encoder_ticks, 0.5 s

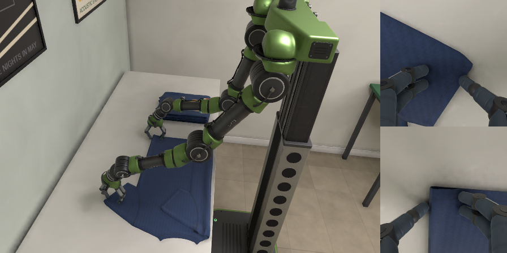R joints 6 7 74 15 -44 157, 567 -254 18, 0 0 -100, -99 -17 0, 44, tips 0 -31 145, 12 30 147, -12 30 147. L joints 3 29 43 17 -34 155, 677 229 19, 0 0 -100, 98 -20 0, 45, tips 0 31 145, 12 -30 147, -12 -30 146. Torso joints 755. Base. Camera 281 1170 1175, 5 -80 -59, -99 -10 5
2118,2130,2895,2216,1551,3835,44,0,-31,145,12,30,147,-12,30,147,2077,2374,2539,2239,1664,3815,45,0,31,145,12,-30,147,-12,-30,146,755,0,0,2048

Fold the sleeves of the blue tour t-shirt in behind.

2118,2132,2886,2218,1558,3833,45,0,-31,145,12,32,147,-12,31,147,2077,2381,2519,2245,1676,3807,45,0,32,145,12,-31,147,-12,-31,146,755,0,0,2048
